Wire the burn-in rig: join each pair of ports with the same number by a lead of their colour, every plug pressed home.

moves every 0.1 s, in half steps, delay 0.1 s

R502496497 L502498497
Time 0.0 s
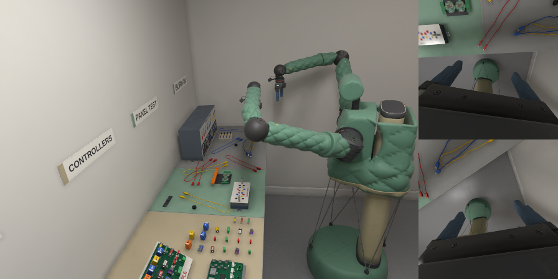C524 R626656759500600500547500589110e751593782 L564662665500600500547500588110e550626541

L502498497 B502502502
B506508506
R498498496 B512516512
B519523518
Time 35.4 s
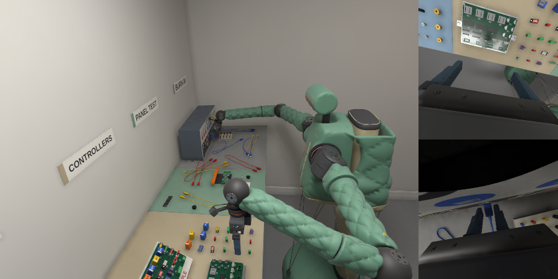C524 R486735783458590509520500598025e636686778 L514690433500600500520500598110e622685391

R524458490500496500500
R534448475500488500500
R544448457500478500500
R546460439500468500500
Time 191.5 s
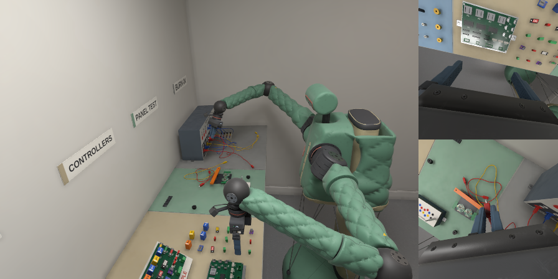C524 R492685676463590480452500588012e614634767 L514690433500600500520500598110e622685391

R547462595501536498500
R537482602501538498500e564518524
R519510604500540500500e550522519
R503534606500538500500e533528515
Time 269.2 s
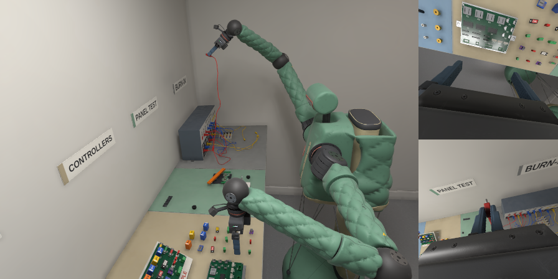C524 R501552679425564516520500598012e626583740 L514690434500600500520500598110e622684391

R586504544e520548549
R583506549e529546546
R576508552e539538539
R571508553e541534535
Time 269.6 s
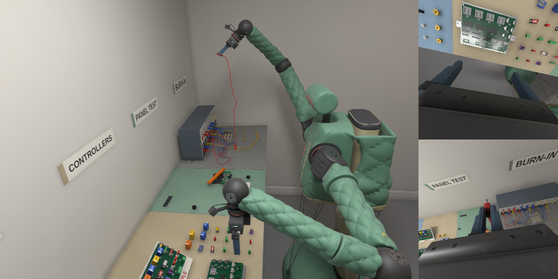C524 R518553689425564516520500598012e634593750 L514690434500600500520500598110e622684391

R563510553e538534533
R559512552e536536532
R553520550498500499500e525544534
R547536549e509560540
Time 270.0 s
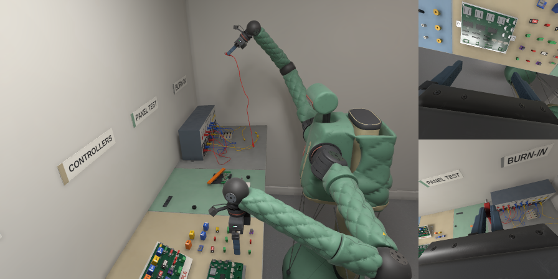C524 R531556699425564515520500598012e643601758 L514690434500600500520500598110e621684391

R539558550499500497500
R532578548
R528592548498500496500
R522598546499500494500
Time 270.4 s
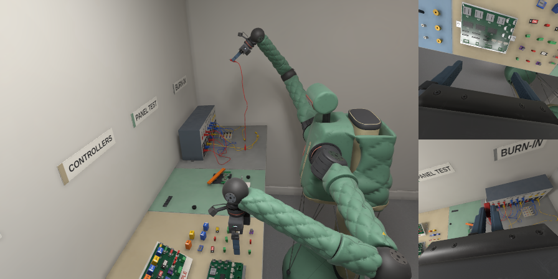C524 R537572709426565515520500598012e648617767 L514690434500600500520500598110e621684391

R512600549499500494500e532572531
R504600551499500494500e533568527
R496598553497500493500e526568525
R488598557498500492500e520562521
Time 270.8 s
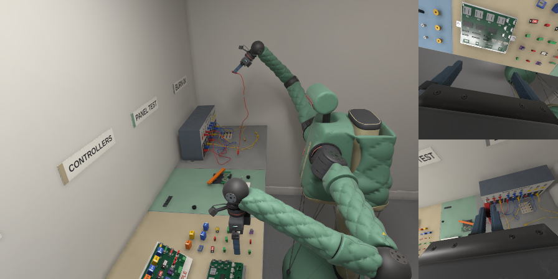C524 R538594720429568515520500598012e655633773 L514690433500600500520500598110e622684391

R481594560498500492500
R477588559498500492500
R475588563498500492500
R475586563498500492500
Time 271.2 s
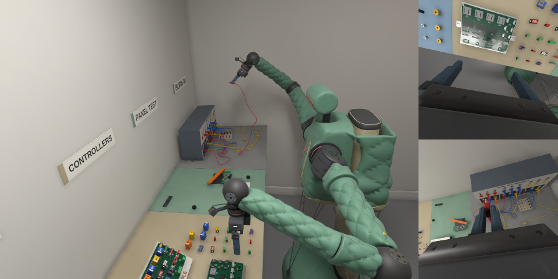C524 R532614732433573514520500598012e659645777 L514690434500600500520500598110e622684391

R475586563497500493500
R474588564498500492500
R474586564500500493500e514528505
R474586564500500493500
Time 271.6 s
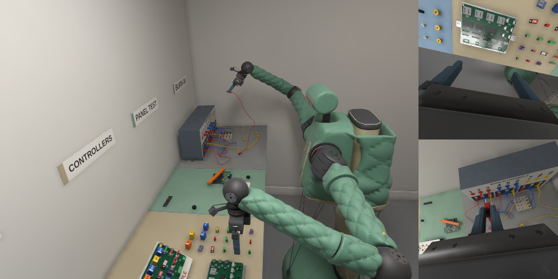C524 R526633746438577513520500598012e662654778 L514690434500600500520500598110e622684391

R477584562497500493500
R479586563498502492500
R482586565498502492500
R484588566500500493500
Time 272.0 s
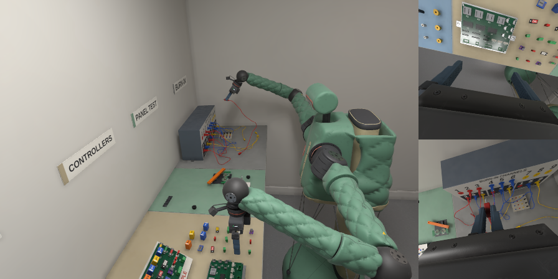C524 R521652759442581512520500598012e664660779 L514690434500600500520500598110e622684391

R488586567499500494500
R493586568499500494500
R495586569497500493500
R497586565498500492500
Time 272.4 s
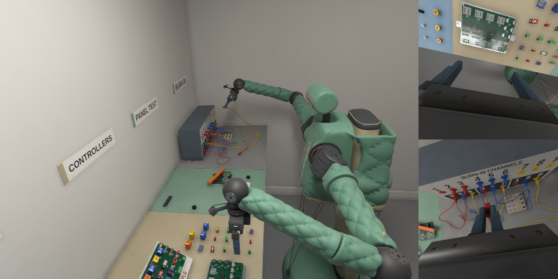C524 R518671774446584511520500598012e667665779 L514690434500600500520500598110e622684391

R498586567500500493500
R498584567499500494500
R498584567499500494500
R497586568500500493500
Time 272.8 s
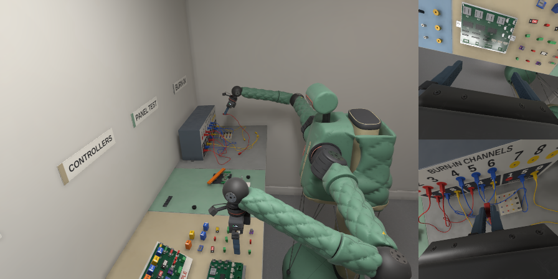C524 R517690788451587510520500598012e668669779 L514690434500600500520500598110e622684391

R497586568500500493500e488496499
R497584565499502494500
R495578562499502494500
R492578558499500494500
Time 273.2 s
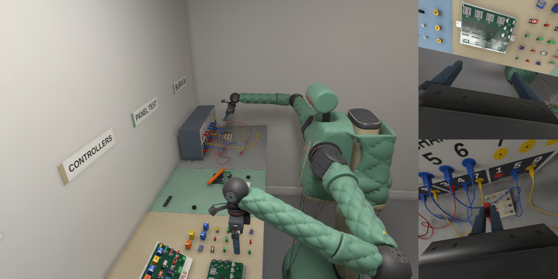C524 R516708802455589509520500598012e666669780 L514690434500600500520500598110e622684391

R487572552501500496500
R484566545501500496500e460486499
R479558534
R474546528
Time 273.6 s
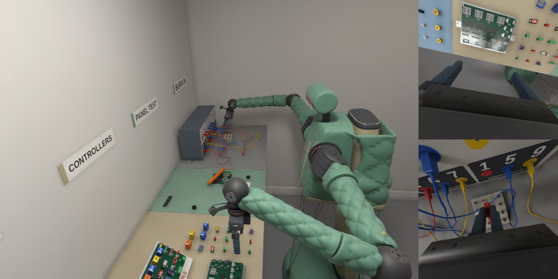C524 R512723812458590508520500598012e659667780 L514690434500600500520500598110e622684391

R472542517
R471532511
R475522505500500500500
R483514503
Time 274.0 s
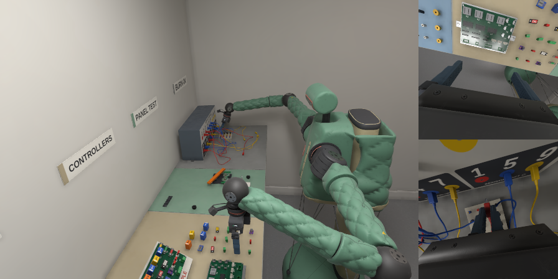C524 R506731815458591508520500598012e651666780 L514690434500600500520500598110e622684391

R493504500
hold
hold
hold
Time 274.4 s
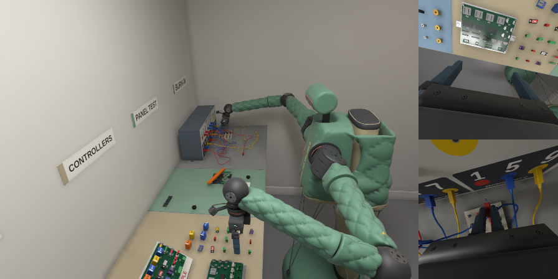C524 R505732815458590508520500598012e650666780 L514690434500600500520500598110e622684391

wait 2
R499496497
hold
R501494496
hold
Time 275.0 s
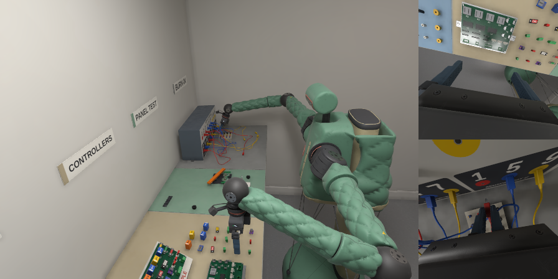C524 R505732815458591508520500598012e649666780 L514690434500600500520500598110e622684391

hold
hold
R492500502499500497500
R481504504
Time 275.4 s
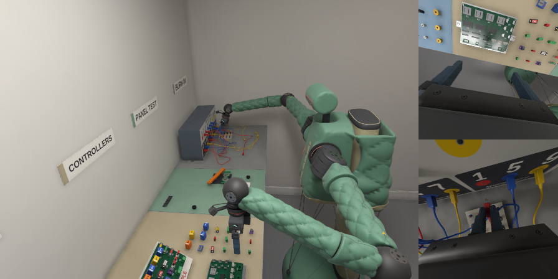C524 R504732815459591508520500598012e648665780 L514690434500600500520500598110e622684391

R471506504501500496500
R469506506501502496500
R475504505501500496500
R483500503499500497500e461486493
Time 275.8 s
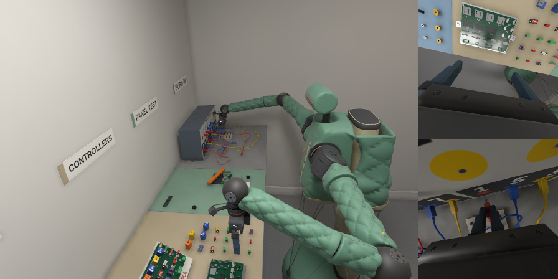C524 R498734816462592508520500598012e639664779 L513690434500600500520500598110e622684391

R490496500
R493494500
R494498501
R493498503
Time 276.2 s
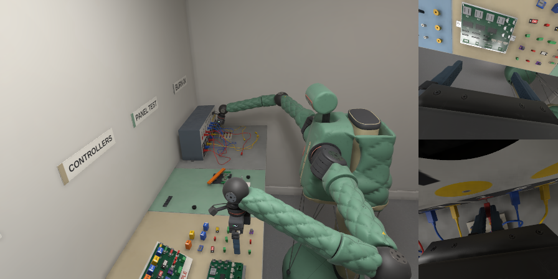C524 R495734817463592508520500598012e636662778 L514690434500600500520500598110e622684391

R494496501
hold
hold
R494498501501500503500
R489500502501500506500
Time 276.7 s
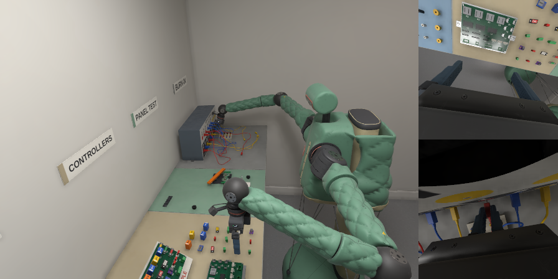C524 R495734817463593508520500598012e635662778 L514690434500600500520500598110e622684391

R485502504502500511500
R483502503503500514500
R488500504502500501500
R491498503499500487500
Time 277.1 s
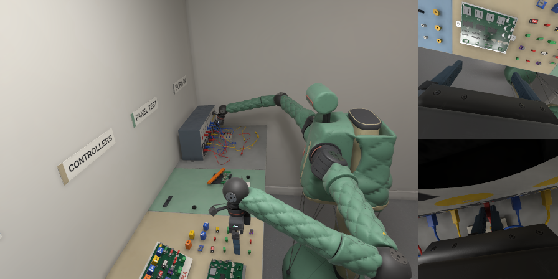C524 R493735817458590508520500598012e635663778 L514690434500600500520500598110e621684391

R488500504499500494500
R486502503502500508500
R488502504504500512500
hold
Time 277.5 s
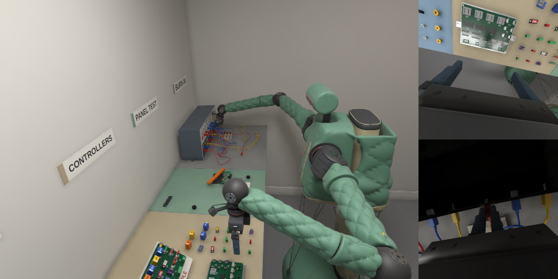C524 R493734817461592508520500598012e634663778 L514690434500600500520500598110e621684391

R498498503500500500500
R504496501499500497500
R506496499
R504496498501500498500
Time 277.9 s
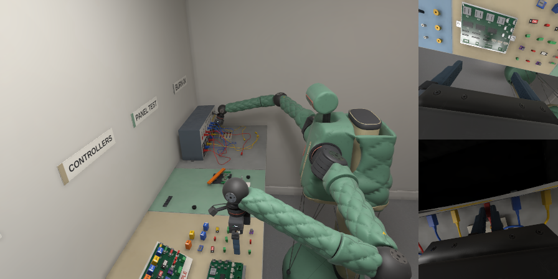C524 R493734817462592508520500598012e634663778 L513690434500600500520500598110e622684391

L506496499
hold
R504496498500500500512
hold
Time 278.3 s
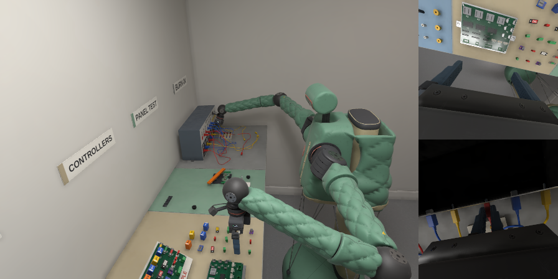C524 R493734817462592508520500598012e634663778 L514690434500600500520500598110e622684391

hold
hold
R503496499
R507484497
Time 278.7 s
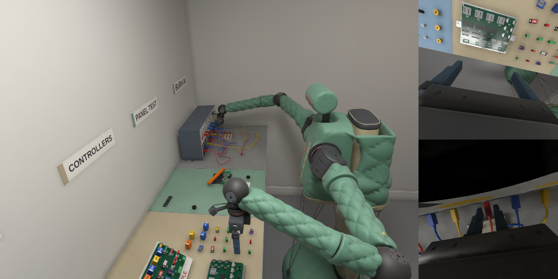C524 R494734817463592508520500598024e635663778 L514690434500600500520500598110e622684391

R515468496
R529450493499496502500e525488502
R546440490499490502500
R564440483500480500500
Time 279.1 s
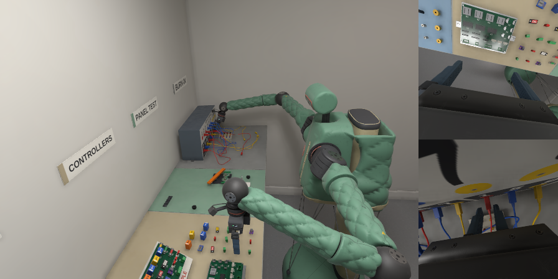C524 R500725816462592507517500599024e643661779 L514690434500600500520500598110e622684391

R579446479500472500500
R589452476500466500500
R588460470500462500500
R581470458499460502500
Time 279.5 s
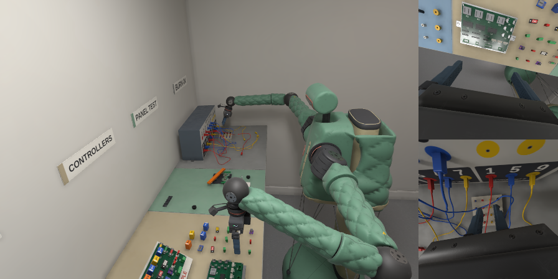C524 R517716810461592498494499600024e661667780 L514690434500600500520500598110e622684391

R569478448499460502500
R555488429498460499500
R538500415498462499500
R527510403499462502500
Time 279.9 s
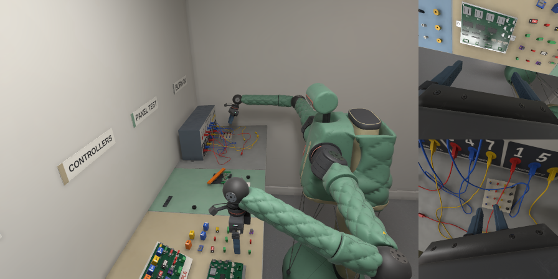C524 R528713796463592487466500594024e672673779 L514690434500600500520500598110e622684391

R523516398499460502500
R520514395500460500500
R521514394498462499500
R521516394497462501500
